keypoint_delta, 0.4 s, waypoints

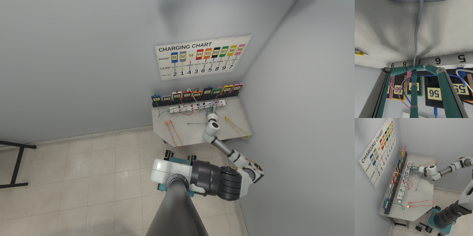R 301 1040 494, 22 56 80, -77 -41 49, 1, tips 0 -4 201, 6 5 200, -7 5 201. Base. Camera 1077, 0 93 36, 100 0 0

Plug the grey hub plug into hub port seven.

R505463501488539468479538475t500514494i486490494m515490493 B500500500
